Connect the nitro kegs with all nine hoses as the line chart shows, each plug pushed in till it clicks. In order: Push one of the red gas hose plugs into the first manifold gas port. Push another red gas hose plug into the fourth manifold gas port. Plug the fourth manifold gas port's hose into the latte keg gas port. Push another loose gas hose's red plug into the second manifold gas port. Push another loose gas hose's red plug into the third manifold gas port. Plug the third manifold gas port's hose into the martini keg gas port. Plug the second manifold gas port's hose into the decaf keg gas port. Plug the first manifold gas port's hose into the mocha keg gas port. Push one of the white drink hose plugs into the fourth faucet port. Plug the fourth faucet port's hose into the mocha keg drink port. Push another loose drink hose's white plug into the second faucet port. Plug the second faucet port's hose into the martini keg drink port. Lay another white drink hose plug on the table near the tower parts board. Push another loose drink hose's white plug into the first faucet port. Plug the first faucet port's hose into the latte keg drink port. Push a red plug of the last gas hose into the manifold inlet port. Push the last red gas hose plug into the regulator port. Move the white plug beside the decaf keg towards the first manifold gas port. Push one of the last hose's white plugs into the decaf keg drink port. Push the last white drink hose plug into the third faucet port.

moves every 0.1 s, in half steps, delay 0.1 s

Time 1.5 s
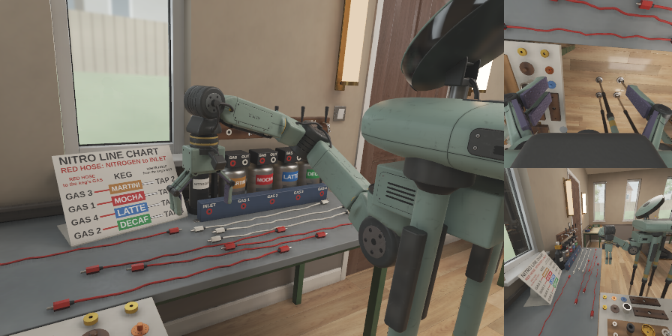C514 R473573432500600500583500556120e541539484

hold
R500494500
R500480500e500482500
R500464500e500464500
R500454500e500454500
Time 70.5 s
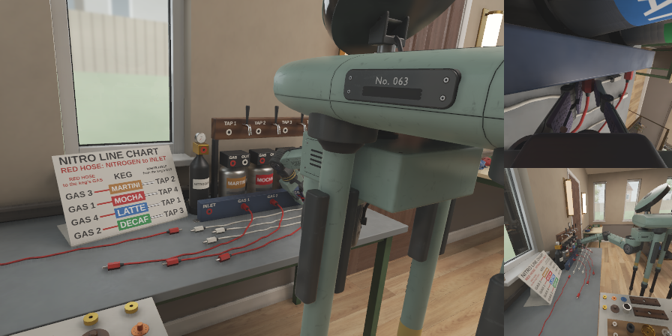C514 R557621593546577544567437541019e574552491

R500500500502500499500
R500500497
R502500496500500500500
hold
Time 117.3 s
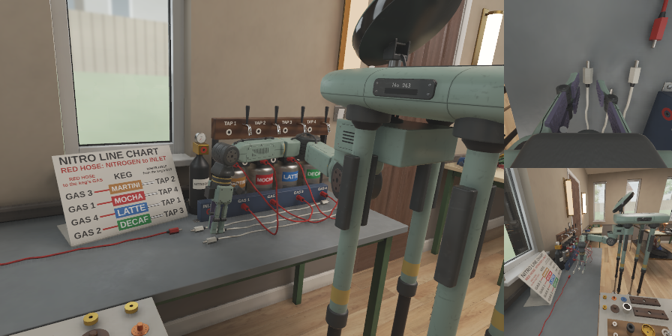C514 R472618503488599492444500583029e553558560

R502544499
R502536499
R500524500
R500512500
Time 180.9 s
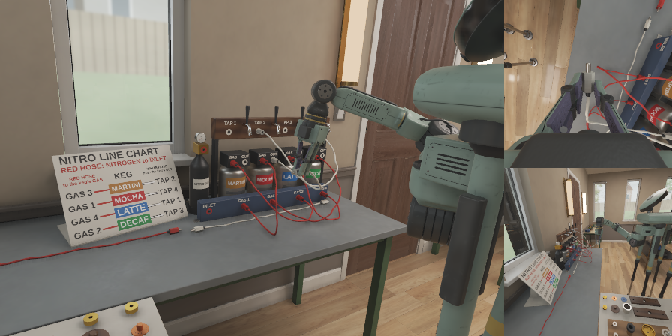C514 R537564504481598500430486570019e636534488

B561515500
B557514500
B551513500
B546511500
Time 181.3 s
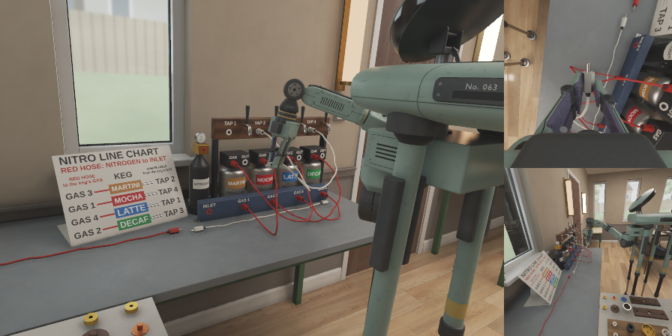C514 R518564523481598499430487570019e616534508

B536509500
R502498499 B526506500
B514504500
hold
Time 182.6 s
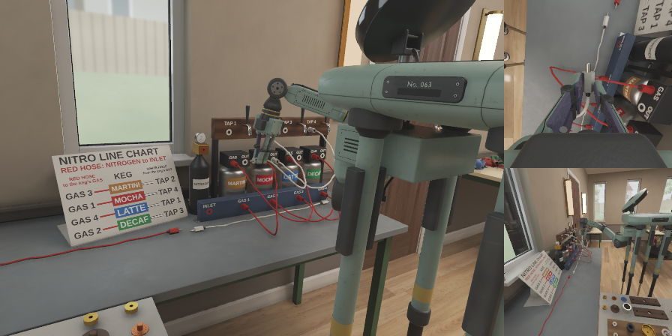C514 R507564534480598500432486572019e604534521

R500508527507560502500
R501508532508568501500e501486494
R502508533508572501500e493492500
R502510533508576501500e483500507
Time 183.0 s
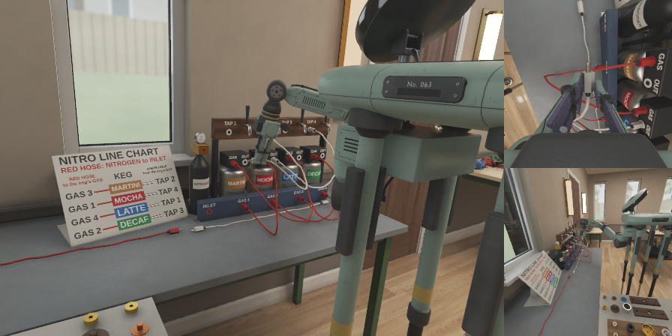C514 R507566539481597512467482593019e604531519

R501508532508576501500e476488505
R501508532509574498500e470476503
R501508532508574497500e461488511
R501512532509572496500e453492514
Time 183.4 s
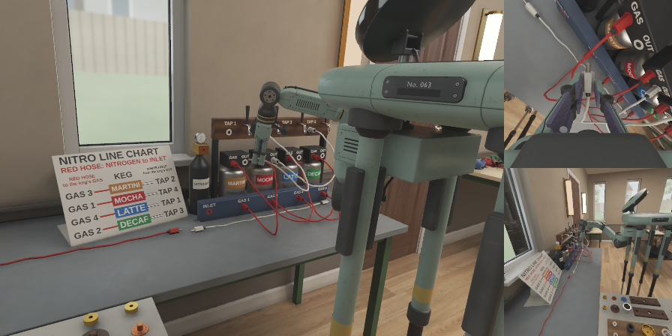C514 R507568547492596526521476595019e600528520

R498520534511574494500e446482510
R493528535514572489500e432474508
R487536540517568485500e414480511
R479536545514550485500e412492513
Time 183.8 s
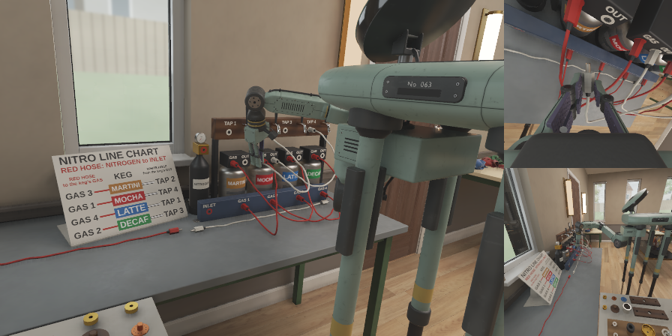C514 R507572554513594532565467568019e588525522

R474528552510534487500
R478514541505516494500
R486504528503504498500
R490500517
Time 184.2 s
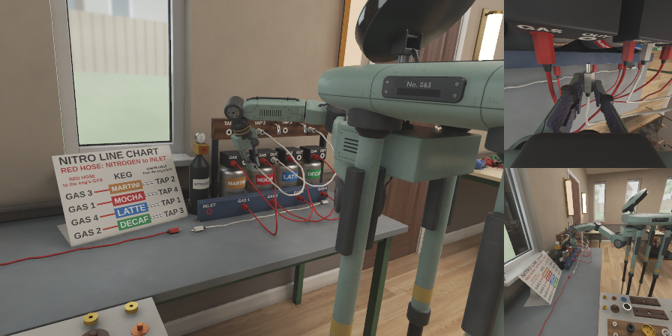C514 R502578564531589533578456545019e571525525

R493500510
hold
R498500501
hold
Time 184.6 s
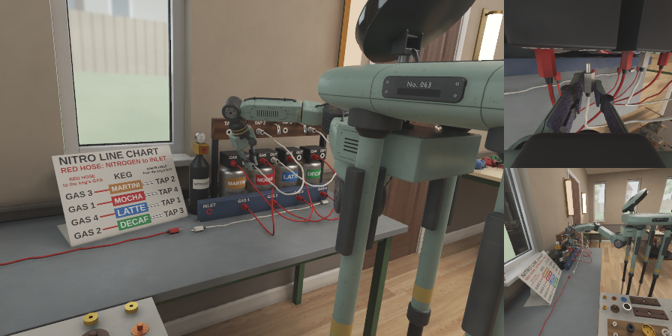C514 R500578566531589534578456545019e569526525

hold
R495500506
R490502513498502501500
R488502514
R491500514500500500500
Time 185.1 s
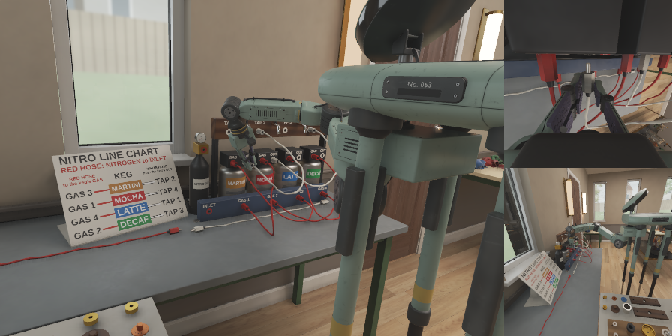C514 R499578568531589533578456545019e568527526

R492498513
R494500512
R496500508
R496500505
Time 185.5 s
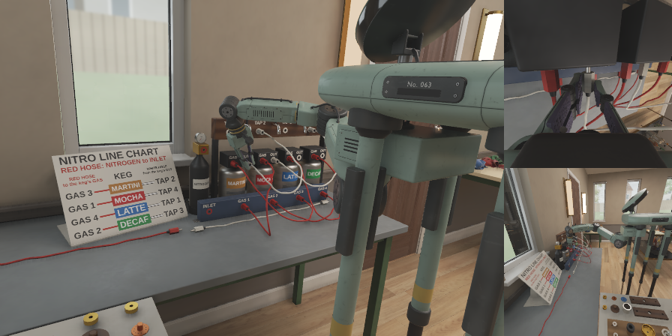C514 R498578570531589533578456545019e565528526

R496502505
hold
hold
R496502508503498500500
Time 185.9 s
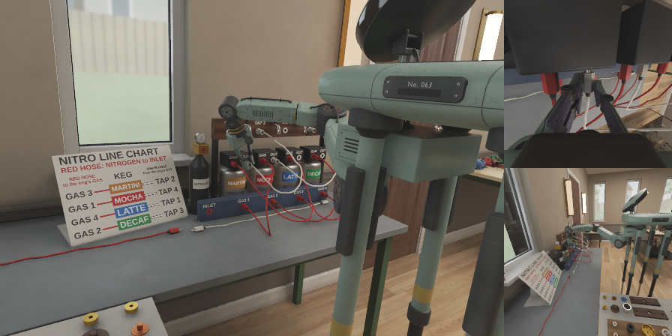C514 R497578571531589532578456545019e565528526

R494502512
R492502516
R490502520502498503500
R488502521505498504500e494498499
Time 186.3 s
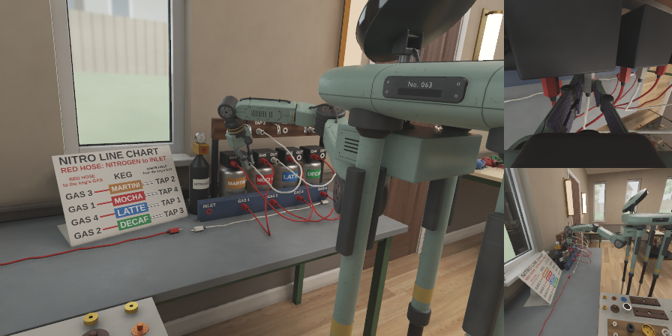C514 R497578572532589533578456545019e564528526

R486504525e493496498
R486504528506498505500
R487504527
hold
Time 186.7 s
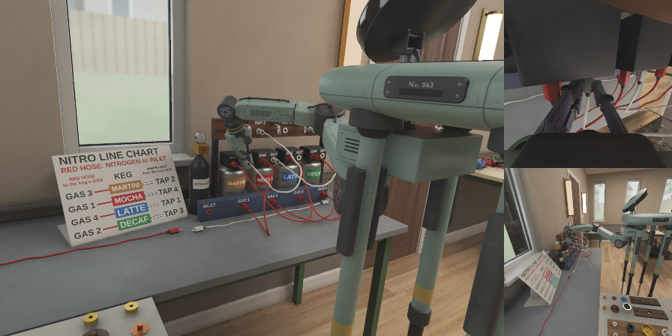C514 R496578573531589533578456545019e563528526

hold
R492502516505498504500
R496502508504498502500
R498500504503500500500
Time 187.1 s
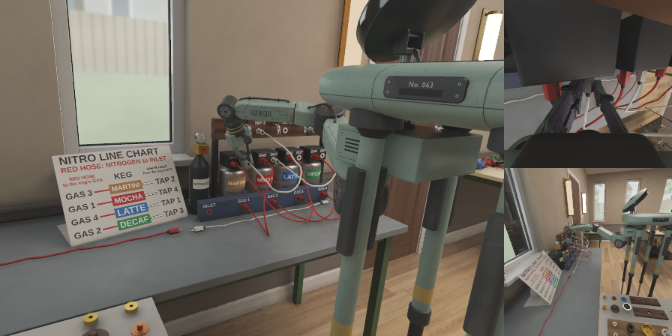C514 R496578573531589532578456545019e563528526

R500500500
R500500500501500502500
hold
hold
hold
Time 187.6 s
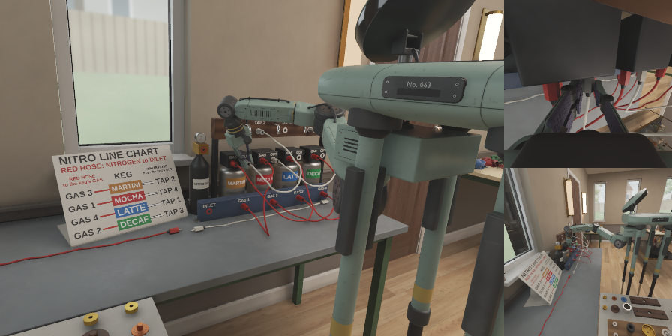C514 R496578573531589533578456545019e563528526

R500500500500500500510
R499498498
R495486494
R495474484500500503500
R505464459496500511500
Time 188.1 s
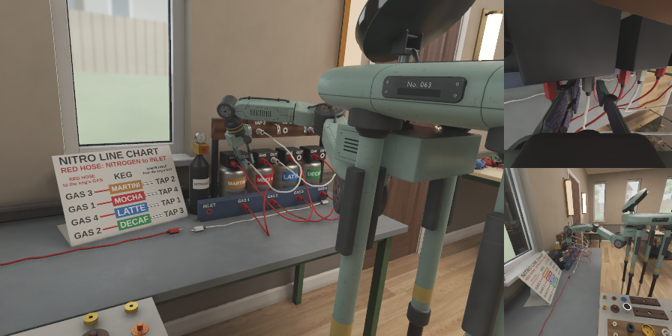C514 R496577572532589532578456545029e563527526

R521464435489500518500e564478490
R537468413483496527500e597482486
R545474400481490529500e614498486
R542474395482478526500e608508485
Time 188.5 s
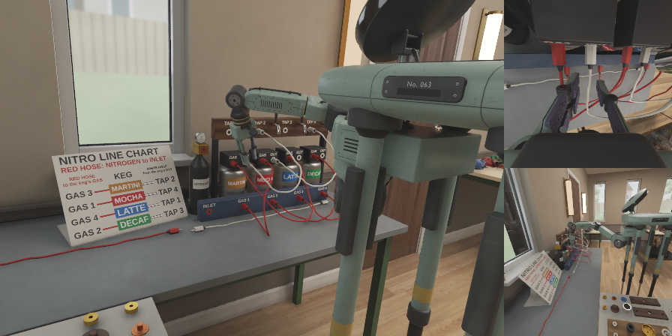C514 R499570560519594527582470549029e575523524

R535470392483466520500e590512483
R532466389485454513500e574518485
R528464390487448510500e556520488
R524466398488450507500e540520493
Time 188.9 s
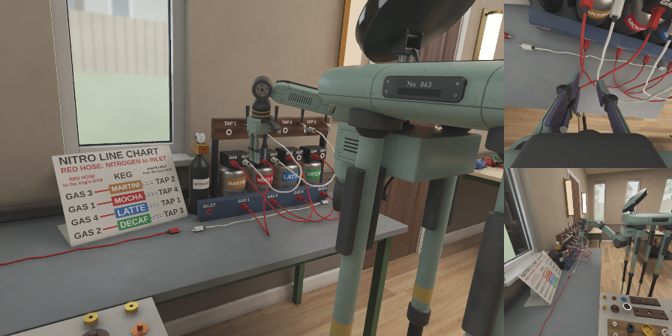C514 R508563537499598518571488570029e596526520

R521468407488452507500e526522498
R519474424489460506500e517518500
R513480440490470503500
R509486458493480500500
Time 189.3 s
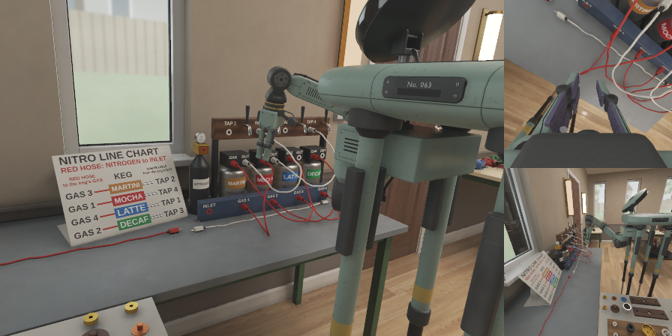C514 R512556517489599509544496590029e603530519

R507492475496488501500
R503498488497494500500
R500500497
hold
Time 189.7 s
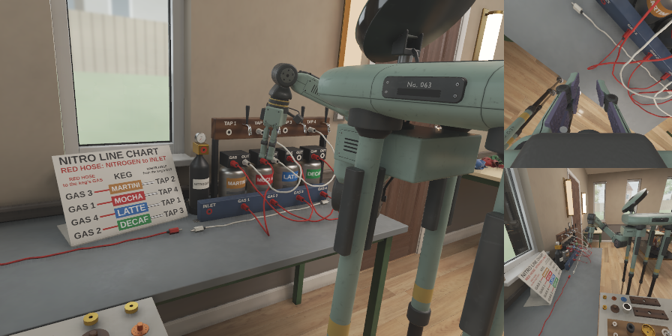C514 R514554511487599505534499594029e603531520

hold
hold
B501504500
B503512500
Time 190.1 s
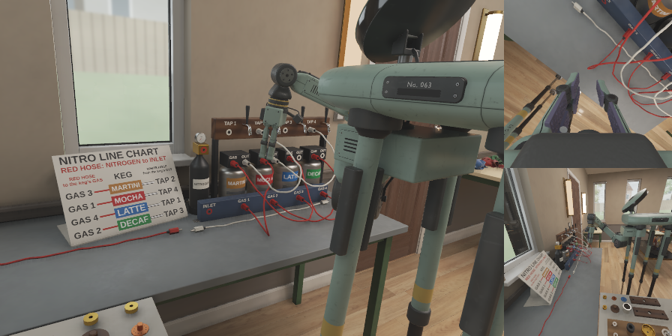C514 R514554511488599505534500594029e603531520

B506521500
B508529500
B509534500
B510536500
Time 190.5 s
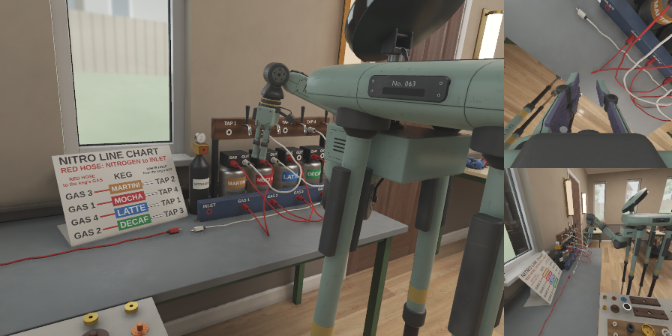C514 R506554509488599505534500594029e595531518

B510537500
B509534500
B508530500
B507524500
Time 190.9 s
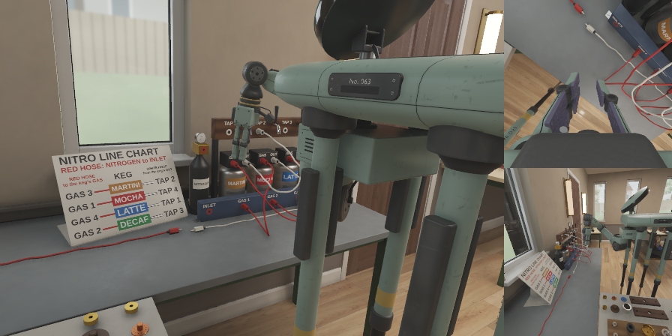C514 R490555504488599505534500594029e579531513

B505516500
B502507500
hold
hold
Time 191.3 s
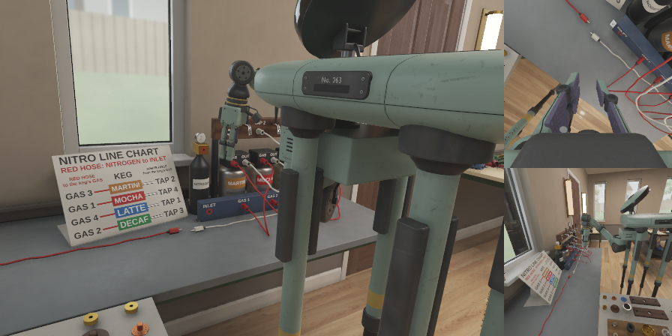C514 R482555502488599505534500594029e571531511

hold
hold
hold
R494512505500494500500
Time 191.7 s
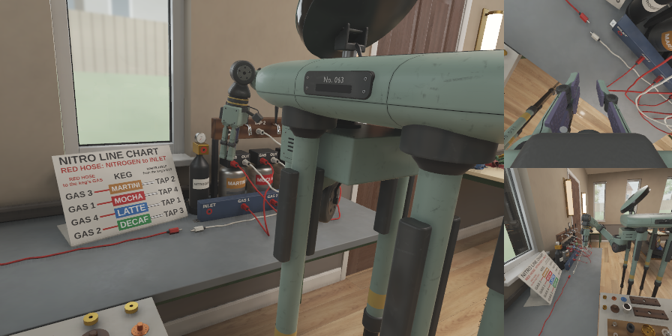C514 R483554502488599505534500594029e572531511

R486528511500486500500e494516509
R475552521500472500500e498514507
R466572528500462500500e491526514
R458588534500454500500e479554528
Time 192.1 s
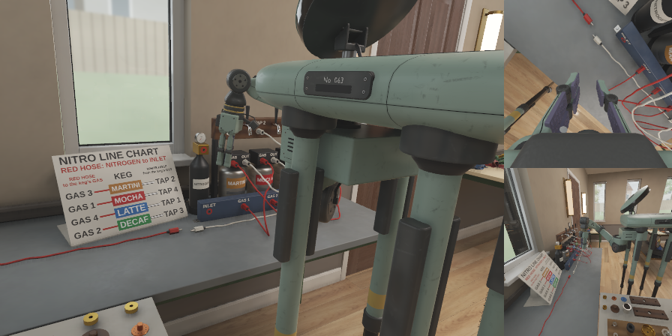C514 R479562506487599503520500598029e571533513

R453598537500450503500e468572534
R451600538500448503500e464576532
R454596539501448502500e465572526
R455598536501450502500e461568521
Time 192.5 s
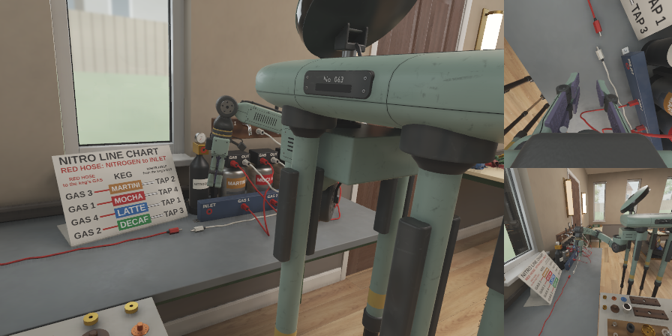C514 R469583513487599497483501599029e565547519

R456600535501452502500e460564517
R461596531501458502500e467556512
R469588525501466502500e474550509
R479576518501476502500e482540503
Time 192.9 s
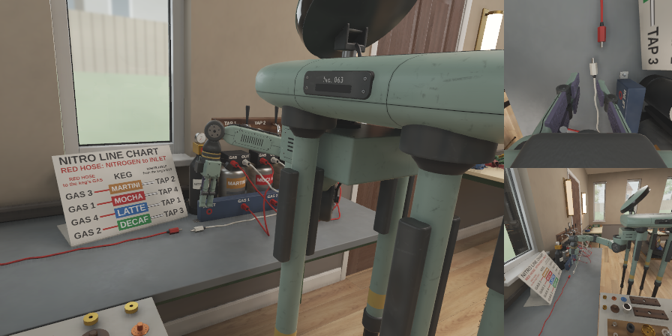C514 R460604520488599492452501587029e557560523

R488564511501486502500
R496546505
R498528501
R500514500
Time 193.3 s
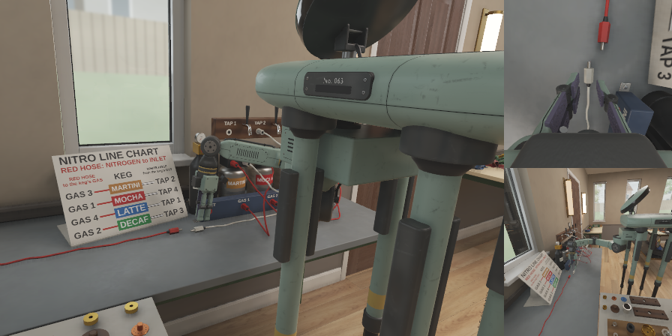C514 R458616522488599492444500583029e554568523

hold
R500502500
hold
hold
R501512502
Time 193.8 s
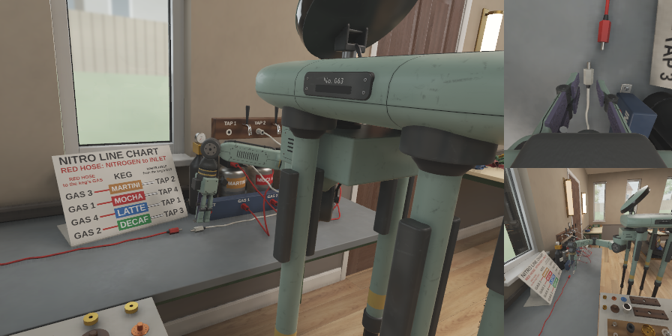C514 R458618522488599492444500583029e555569523

R501526502
R503538500500502500500
R503540500
R500534500
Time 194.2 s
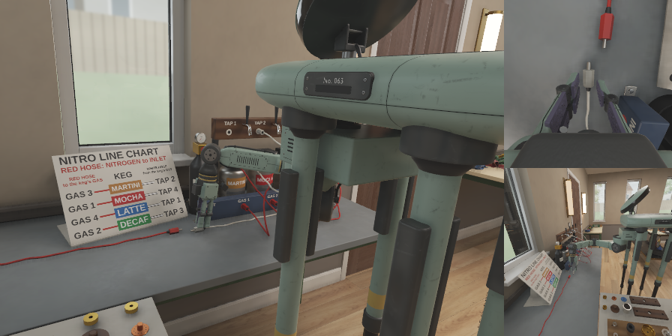C514 R458624523488599492445500583029e555572523

R500524500
R500512500
R500504500
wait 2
R500504500500500500471
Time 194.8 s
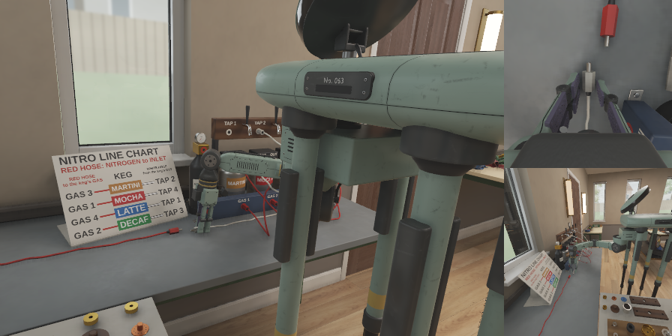C514 R458628523488599492445500583029e555575522

hold
hold
hold
hold
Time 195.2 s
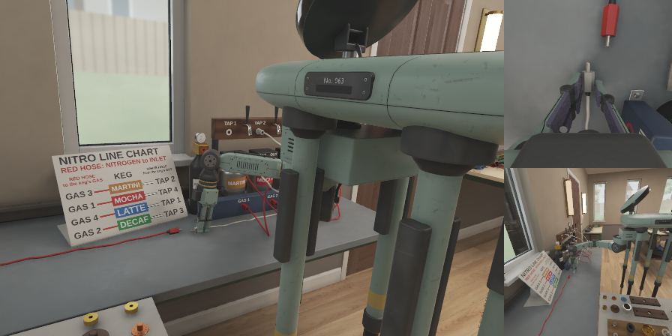C514 R458628522489599492445501583020e555575522

hold
hold
hold
hold
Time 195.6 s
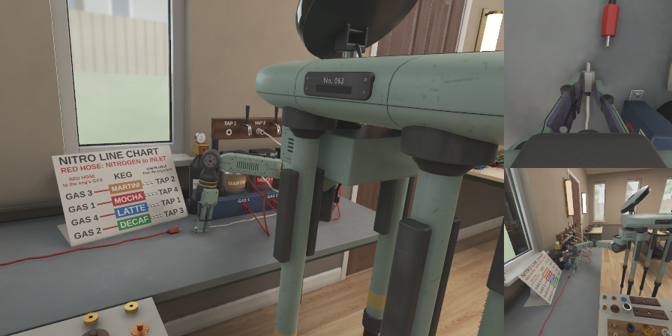C514 R458628522489599492445500583019e555575522

hold
R496496498e498492501
R491482494e492484503
R474464482e473476507
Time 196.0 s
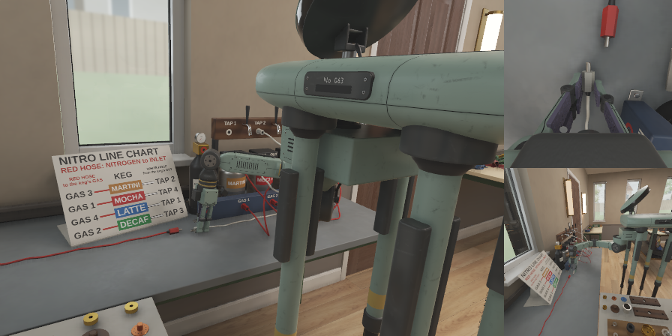C514 R457626522488599492445500583019e555573523

R454446464e451468511
R436448448500496500500
R420464432500494500500
R410482425500494500500e399484505
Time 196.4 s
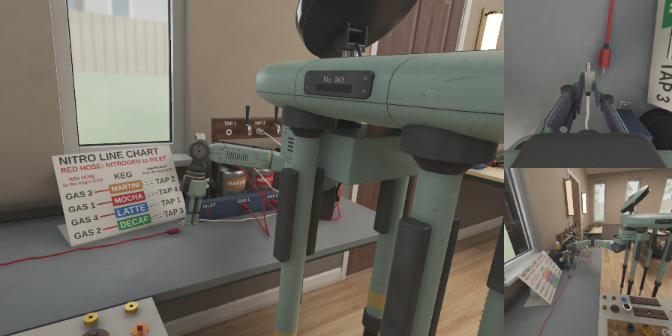C514 R447617513489599492443500582019e546569525

R407490422500494500500e400486499
R409492421500492500500e400490492
R408492419500492503500e394488484
R409498421501494502500
